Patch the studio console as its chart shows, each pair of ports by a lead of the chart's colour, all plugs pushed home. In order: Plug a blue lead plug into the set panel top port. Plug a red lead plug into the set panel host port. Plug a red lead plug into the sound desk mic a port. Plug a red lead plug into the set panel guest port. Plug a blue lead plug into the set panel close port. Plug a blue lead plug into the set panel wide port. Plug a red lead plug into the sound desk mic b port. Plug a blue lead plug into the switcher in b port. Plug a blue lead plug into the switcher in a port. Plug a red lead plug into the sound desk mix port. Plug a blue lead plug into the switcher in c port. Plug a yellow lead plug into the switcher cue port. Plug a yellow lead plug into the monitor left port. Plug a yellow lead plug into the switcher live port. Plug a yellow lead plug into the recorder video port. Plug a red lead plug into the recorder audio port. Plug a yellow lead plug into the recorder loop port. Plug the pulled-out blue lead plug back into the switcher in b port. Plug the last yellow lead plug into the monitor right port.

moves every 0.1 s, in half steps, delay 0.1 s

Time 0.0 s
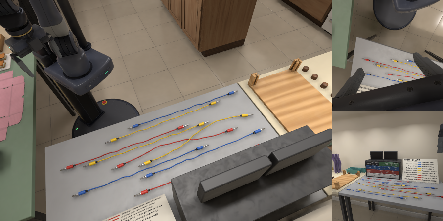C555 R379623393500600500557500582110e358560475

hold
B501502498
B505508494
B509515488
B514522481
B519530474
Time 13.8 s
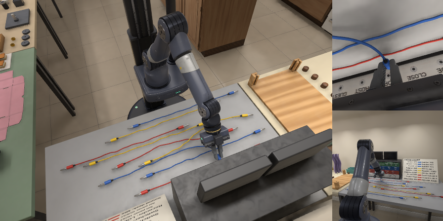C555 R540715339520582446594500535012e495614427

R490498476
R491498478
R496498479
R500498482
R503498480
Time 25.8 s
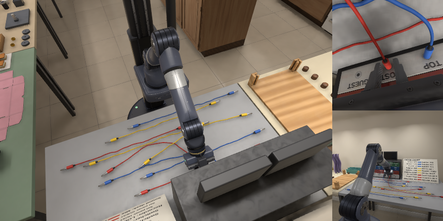C555 R522714318521582447593500536026e487619417

R531464543498476501500
R544472543499466503500
R551480539499462503500
R555484537498464501500
R556488536500464500500
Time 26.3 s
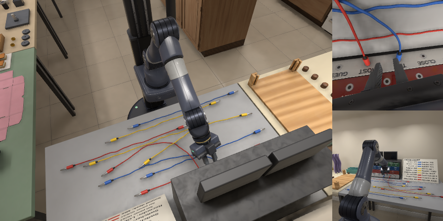C555 R534707329534582454578502562026e488614423

R558490536500462500500
R556492532498464501500
R556494532498464501500
R559496533498462501500
R561498532498462501500
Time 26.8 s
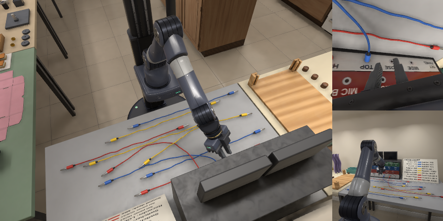C555 R550706338547582467552504585026e491615424

R561500532498462501500
R558500531498464501500
R558502531497464499500
R559504528497462499500
R559504528498462501500
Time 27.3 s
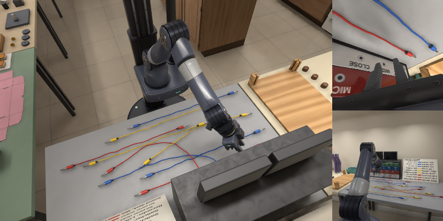C555 R567707346555582484519506598026e498619421

R557506529500464500500
R555508528499464498500
R550510524497464499500
R542512521497464499500
R534516519497466499500
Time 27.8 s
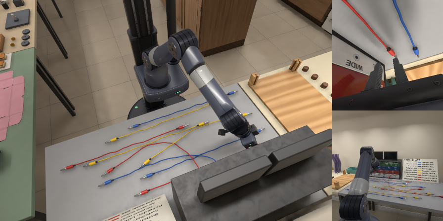C555 R582710353557582503484508598026e505627417

R522514513499474498500
R513508507499482498500
R504502503
R499500503500498500500
hold
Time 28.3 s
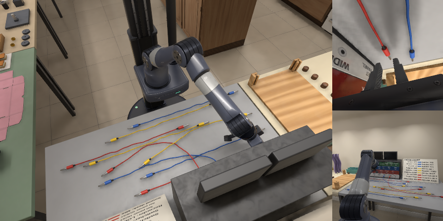C555 R585712355557582511470509595026e508632414

hold
R502520499500494500495
R506538499500490500500
R509542500500492500500
R507530501
R503522501500498500500
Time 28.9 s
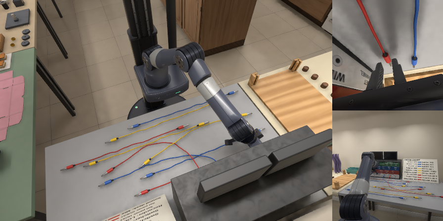C555 R587720355556582514465508593021e511637411

R501512502
R501504502
hold
R498500501499500498478
hold
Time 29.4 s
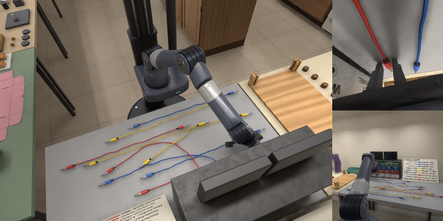C555 R588722355556582514464508593020e511638411

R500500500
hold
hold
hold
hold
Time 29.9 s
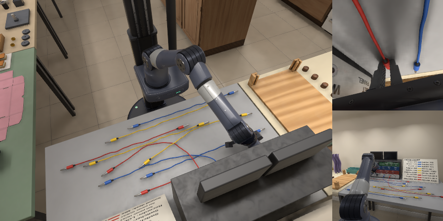C555 R588722355556582514464509593012e511638411

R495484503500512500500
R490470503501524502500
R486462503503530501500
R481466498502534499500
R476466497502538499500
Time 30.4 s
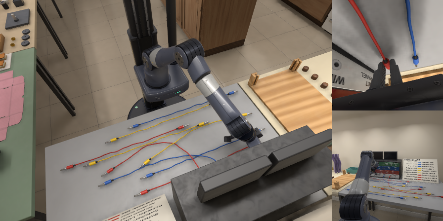C555 R586717355557582505481507598013e508630416

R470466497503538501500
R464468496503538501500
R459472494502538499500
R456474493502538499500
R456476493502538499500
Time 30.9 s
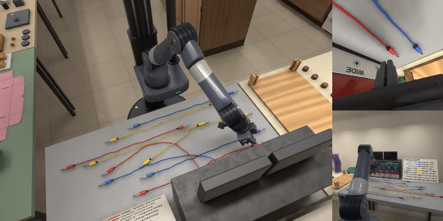C555 R577709353556582485518505598000e501618425

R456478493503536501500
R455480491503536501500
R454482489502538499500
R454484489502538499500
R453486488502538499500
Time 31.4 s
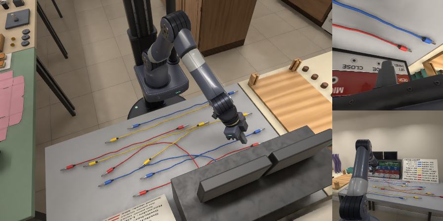C555 R565703350548582468551503586000e496612431

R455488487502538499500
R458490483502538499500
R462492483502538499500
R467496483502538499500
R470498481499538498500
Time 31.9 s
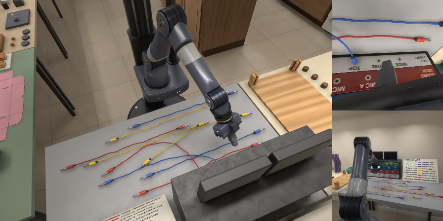C555 R554701346535582455578501562000e494609434

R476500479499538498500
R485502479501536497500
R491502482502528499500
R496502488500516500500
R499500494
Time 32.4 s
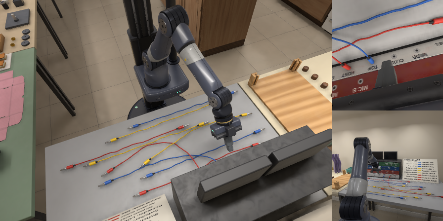C555 R550702340521582447593500536000e496611433

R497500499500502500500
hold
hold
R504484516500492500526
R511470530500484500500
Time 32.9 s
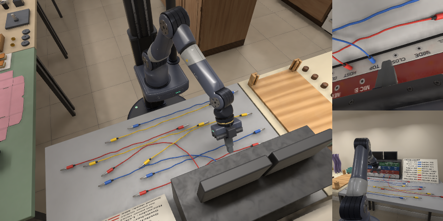C555 R550701341521582447593500537001e496611434

R518472531500476500500
R524486526500468500500
R530496520500464500500
R531500518500464500500
R532504515502464499500
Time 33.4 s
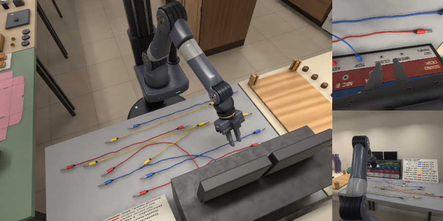C555 R557697348535582455579501562026e494609436

R534506514501464497500
R535508511499464498500
R533510512500464500500
R533512512500464500500
R532512511500464500500
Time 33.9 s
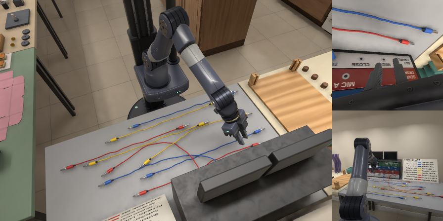C555 R567700351548582470553500585026e497612432

R532516511500464500500
R531516509499464498500
R531516509499464498500
R529516508500464500500
R525516510500464500500
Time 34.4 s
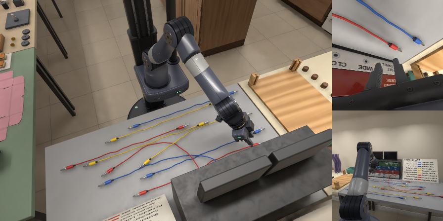C555 R576705353556582488522500598026e501619424

R522518509500464500500
R521518505500464500500
R518516504500464500500
R513516504499464498500
R509514504499468498500
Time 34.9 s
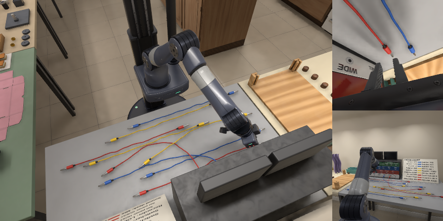C555 R582710355557582507487500599026e506628416

R504512504500474500500
R502506504500482500500
R498502501
hold
hold
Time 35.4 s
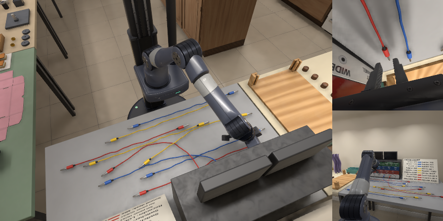C555 R583713355555582515473500596026e507633413

hold
R504518503
R507536505
R507540505
R506530504
R504520504
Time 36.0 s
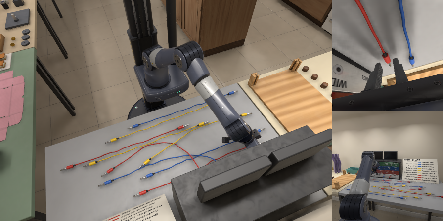C555 R584720356555582515474500596026e509636411

R502512504
R501504502
hold
R498498501
R498498501500500500474
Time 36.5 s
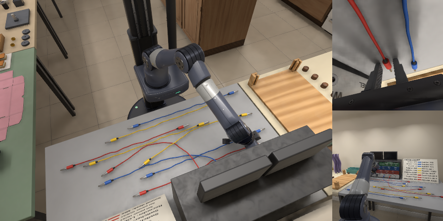C555 R585722356555582515474500596026e510637411

hold
R498498501
hold
hold
hold
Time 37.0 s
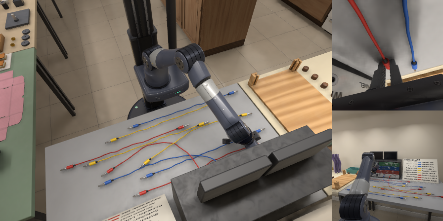C555 R585722356555582515474500596012e510637411

R494484501500510500500
R491468500500522500500
R487462497500530500500
R485466496500534500500
R478468496500534500500
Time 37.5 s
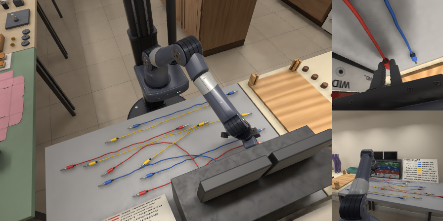C555 R583716355557582503495500600012e507628417

R471468497500534500500
R465468493500536500500
R462470492500536500500
R461472493500536500500
R458476492500534500500
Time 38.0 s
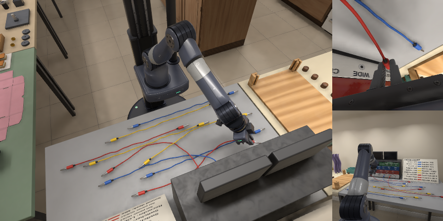C555 R574708353555582484528500596012e501618425

R457478490498534501500
R456478489498536501500
R456482489500536500500
R456484489500536500500
R455486487500534500500
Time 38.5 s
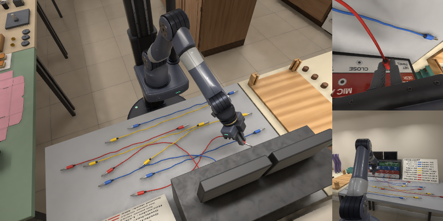C555 R562703350547582466558500581012e495611432

R457488486500534500500
R461492484500536500500
R465494484500536500500
R469496482500536500500
R472496480500536500500
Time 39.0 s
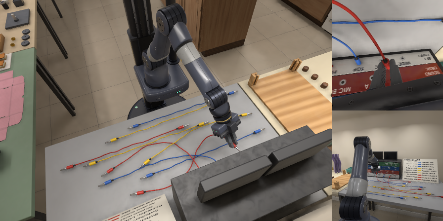C555 R553701345533582453582500558012e494609434

R480498479500536500500
R487502479500532500500
R492504484500524500500
R496502488500514500500
R499500494500508500500
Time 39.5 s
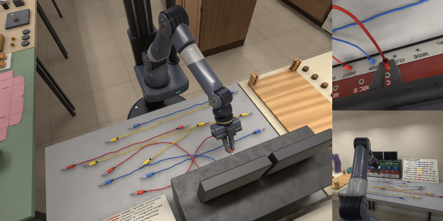C555 R550702340520582446593500536012e496611433

hold
hold
hold
R492498493
R486496485
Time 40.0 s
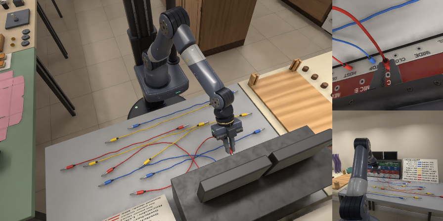C555 R549702339519582446594500534012e496611432

R487496482
R494496483
R499498485
R504498485
R504498482
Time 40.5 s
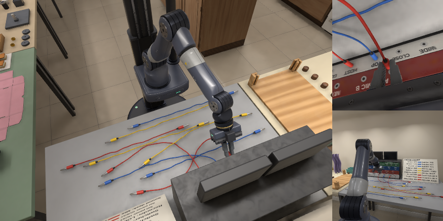C555 R548701334519582446594500534012e497613429

R504498482
R506498481
R507498479
R508498476
R508496476
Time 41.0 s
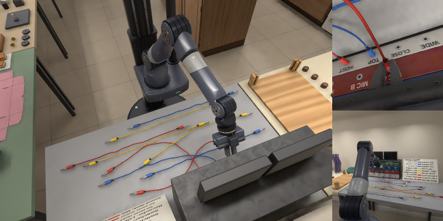C555 R550702330519583447594500534012e498616426

R508496476
R506496481
hold
hold
R502496495
R500498500496500497514
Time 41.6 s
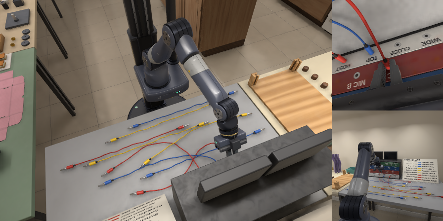C555 R551702327519583447594500534012e499618424

R499498503
R499498503
hold
R495494503
R477478507500506500500
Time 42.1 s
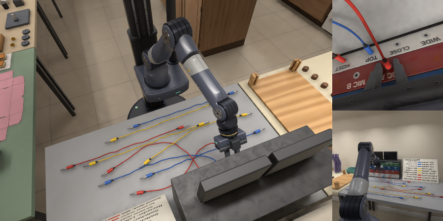C555 R551701327520582446594500534026e498617425

R456460511500514500500
R437458507499524498500
R421470499501532497500
R415480491501536497500
R411486487499538498500
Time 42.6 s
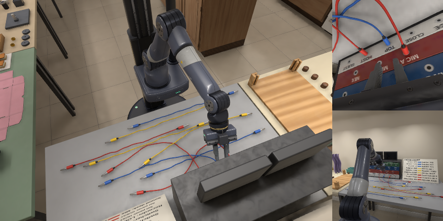C555 R536693328510582444599498515026e493612430

R411494484499536498500
R412496482499536498500
R412500482500538500500
R411502480500538500500
R413504479499536498500
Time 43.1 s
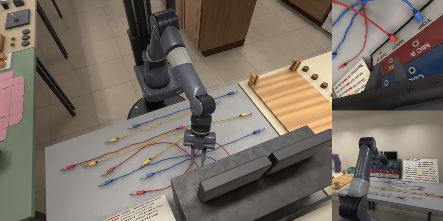C555 R510693322489582444597497476026e487611428

R410504478499536498500
R413508479499536498500
R415510478499536498500
R415510478499536498500
R415512478499536498500
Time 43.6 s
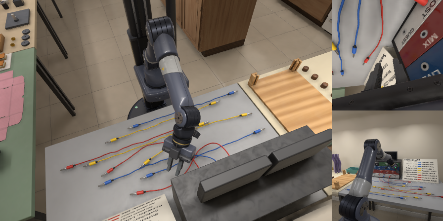C555 R486695315472582450583495445026e482615421

R418514479497536499500
R418514479497536499500
R418516479497536499500
R422520479497536499500
R435522481499536498500
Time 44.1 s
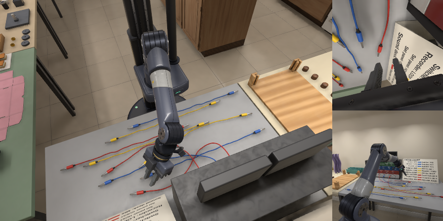C555 R463700309458582461559492420026e477622411

R444522486499534498500
R461518490498526501500
R479512495498518501500
R491506500
hold
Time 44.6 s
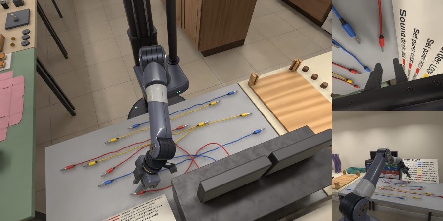C555 R454705306451582470541491409026e475630404

hold
hold
R503524501500506500500
R504550500500512500500
R504558498500512500500
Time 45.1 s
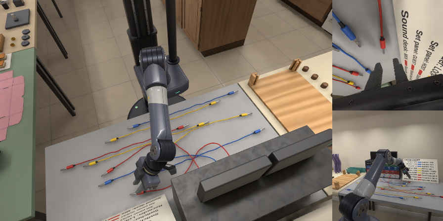C555 R455711306449582473537492407026e476633402

R504552498500510500500
R502544499500506500500
R497534499500504500500
R496522497
R497514499
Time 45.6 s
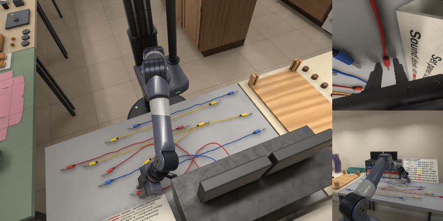C555 R455722305448582476531492405026e477640397

R498504501
hold
R498502501500500500474
hold
hold
hold
